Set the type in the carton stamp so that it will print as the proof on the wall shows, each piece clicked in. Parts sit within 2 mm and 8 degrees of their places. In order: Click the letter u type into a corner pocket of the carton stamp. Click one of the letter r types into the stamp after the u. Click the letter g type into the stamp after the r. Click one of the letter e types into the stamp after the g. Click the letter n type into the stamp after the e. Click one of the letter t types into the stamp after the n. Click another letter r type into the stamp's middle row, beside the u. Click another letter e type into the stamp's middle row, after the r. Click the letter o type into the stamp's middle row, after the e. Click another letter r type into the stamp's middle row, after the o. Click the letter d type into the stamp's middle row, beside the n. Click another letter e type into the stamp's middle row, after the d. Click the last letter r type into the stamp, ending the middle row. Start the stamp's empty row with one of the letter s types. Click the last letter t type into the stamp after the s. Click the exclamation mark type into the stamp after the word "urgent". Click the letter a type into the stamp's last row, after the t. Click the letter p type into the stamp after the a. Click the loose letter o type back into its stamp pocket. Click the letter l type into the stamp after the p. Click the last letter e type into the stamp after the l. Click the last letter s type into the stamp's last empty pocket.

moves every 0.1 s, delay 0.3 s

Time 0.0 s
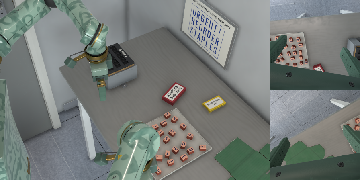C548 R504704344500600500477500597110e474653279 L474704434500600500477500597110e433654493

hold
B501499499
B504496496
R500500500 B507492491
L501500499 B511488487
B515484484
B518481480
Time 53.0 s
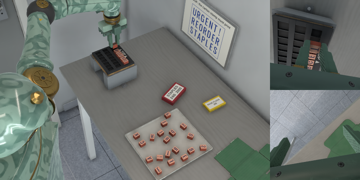C548 R528704283500600500502500600110e483653228 L479737524500600500585500553021e423665481

L500511500
L500512500
L500512500
L500510500
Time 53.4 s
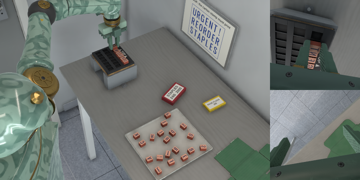C548 R528704283500600500502500600110e483653228 L479740524500600500585500553021e424666481

hold
L500506500
L500502500
hold
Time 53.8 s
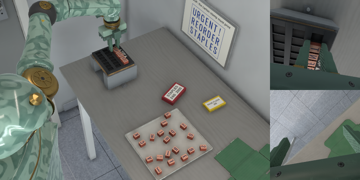C548 R528704283500600501502499600110e483653228 L479742524501600501585499553021e425667481

hold
hold
hold
L500500500
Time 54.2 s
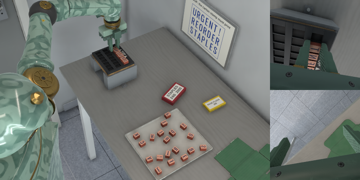C548 R528704283500600500502500600110e483653228 L479742524500600500585500553021e425666481

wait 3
L500500501500500500510
L500500501500500500506
hold
hold
L499499499
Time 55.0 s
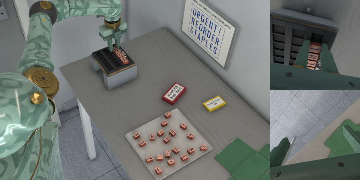C548 R528704283500600500502500600110e483653228 L479742525500600500585500553031e425666481

L499491499
L500481498
L505481484500507500500
L512489467500516500500
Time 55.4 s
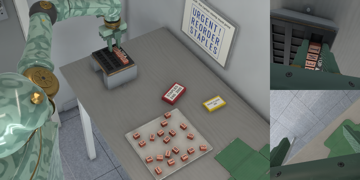C548 R528704283500600500502500600110e483653228 L479742524500600500585500553027e425666481

L518498451500526500500
L521503442500533500500
L522505438500537500500
L523506436499539500500
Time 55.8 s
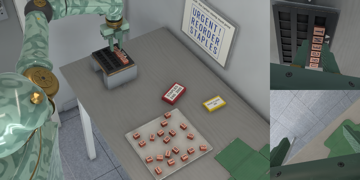C548 R528704283500600500502500600110e483653228 L483736512500600501594500533027e421663480

L523508436499539500500e514511503
L523510437500539500500e519516504
L523510437500538500500
L523510437499538500500
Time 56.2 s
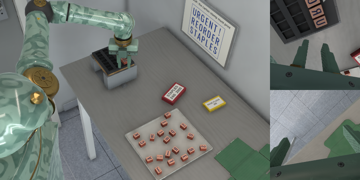C548 R528704283500600500502500600110e483653228 L492739489500600501599500485027e422664480

L523511437499538500500
L523511438500538500500
L522512439500538500500
L522513439499538500500
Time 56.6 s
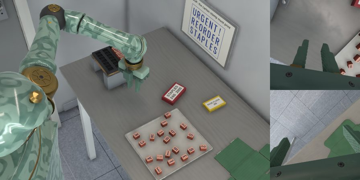C548 R528704283500600500502500600110e483653228 L502743463500600500576500435027e433670482

L520513443499538499500
L518513450500537499500
L513513464500531499500
L508512477500523500500
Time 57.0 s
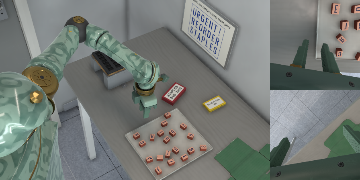C548 R528704283500600500502500600110e483653228 L512749437499600500528500404027e452681479

L504508489499513500500
L501503496
hold
hold
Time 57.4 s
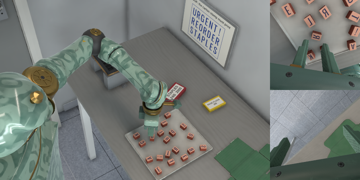C548 R528704283500600500502500600110e483653228 L517754423499600501487501401027e466689473

L502509501
L505519502
L504520502
L501514500
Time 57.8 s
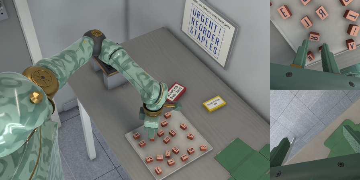C548 R528704283500600500502500600110e483653228 L518755422500600500486500401027e466690472

L499508500
L499505500
L500503500
hold
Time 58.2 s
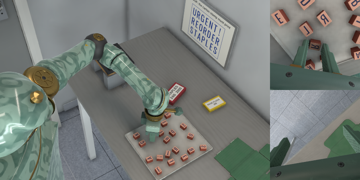C548 R528704283500600500502500600110e483653228 L519762423499600500486500401027e467693471

hold
L499499500500500499473
hold
hold
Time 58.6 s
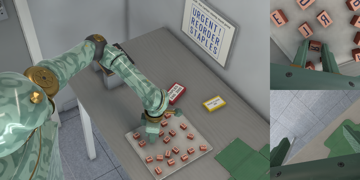C548 R528704283500600500502500600110e483653228 L519764423499600500486500401027e467694471

hold
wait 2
L500486500
L499473501500498500500
L496464508501490501500
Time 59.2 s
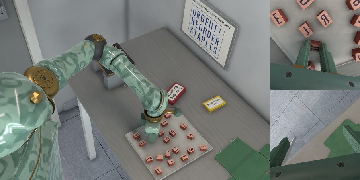C548 R528704283500600500502500600110e483653228 L519763423500600500486500401021e467694471

L492463516500480501500
L486465531500469501500
L479469544500461501500
L476475552500457501500
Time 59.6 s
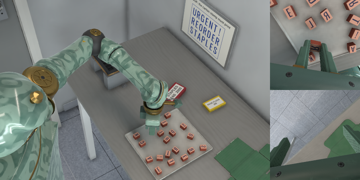C548 R528704283500600500502500600110e483653228 L518752425500600500496500400021e466689473

L475480556500456501500
L474486557500456501500
L473490557500456500500
L474492558500456500500e458482500
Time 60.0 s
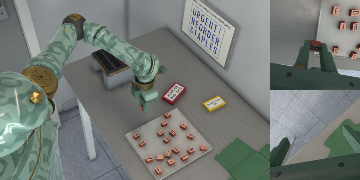C548 R528704283500600500502500600110e483653228 L510740444500600500550500414021e450679480

L474494558500456501500e463488498
L474496558500457501500e469487496
L474498557500457500500e473486495
L477500552500457500500e481490496
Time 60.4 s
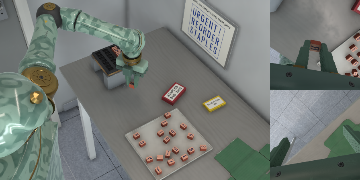C548 R528704283500600500502500600110e483653228 L497735471500600500595500470021e426668481

L480502545500458500500e488494497
L485504533501466501500
L490504522501477501500
L495502511501488500500
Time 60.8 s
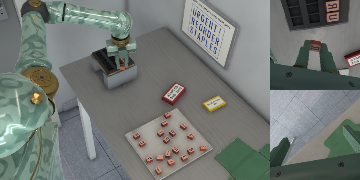C548 R528704283500600500502500600110e483653228 L487735493500600499595500533021e418663480

hold
hold
hold
L500505499
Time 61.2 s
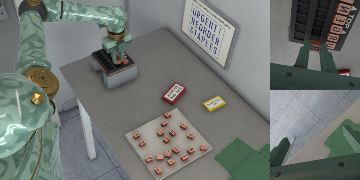C548 R528704283500600500502500600110e483653228 L484737499500600500585500553021e417663479

L499511499500501500500
L499513500
L500511500
L500512500
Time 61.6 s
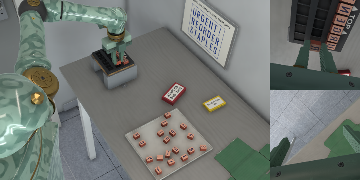C548 R528704283500600500502500600110e483653228 L484738499500600500585500552021e417663479

L500512499
L500510499
hold
L500506499
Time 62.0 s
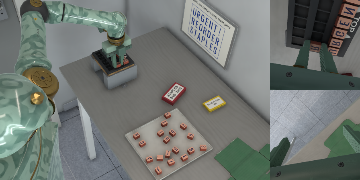C548 R528704283500600500502500600110e483653228 L484742499500600501585499552021e418664480

L500502499
hold
L500501499
hold
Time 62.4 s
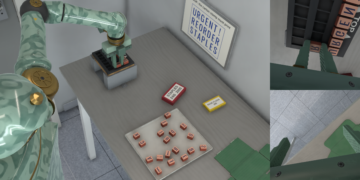C548 R528705283500600500502500600110e483653228 L484742499500600501585499552021e418663480

hold
L500500500500500500500
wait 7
L500500500500500500510
L500500500500500500506
hold
hold
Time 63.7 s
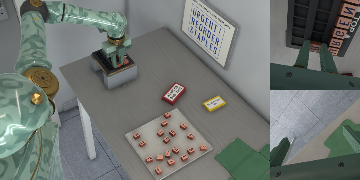C548 R528704283500600500502500600110e483653228 L484742499500600501586499551021e418663480

L499497500
L499487499499500500500
L502480495
L512485483
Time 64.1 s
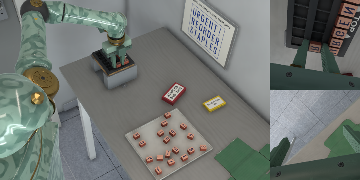C548 R528704283500600500502500600110e483653228 L484742499500600501586499551027e418663480

L523494469
L533502458
L538506451
L539510449
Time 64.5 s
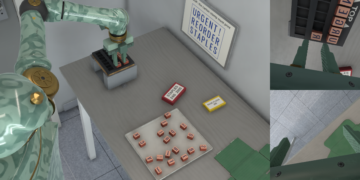C548 R528704283500600500502500600110e483653228 L487736495500600500586499552027e418662480

L538512449499499500500
L538513449
L539514450500500500500
L539515450
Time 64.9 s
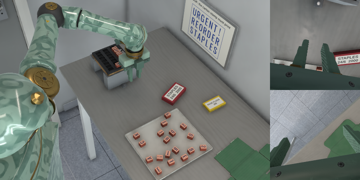C548 R528704283500600500502500600110e483653228 L504740474500600500586500552027e431668482

L538516451e550527485
L534516456
L528515463
L519515474
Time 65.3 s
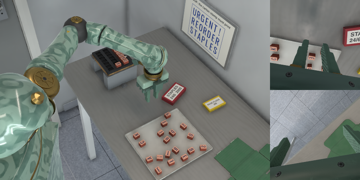C548 R528704283500600500502500600110e483653228 L522747450499600500585500552027e456684478

L511513485
L504508494
hold
hold
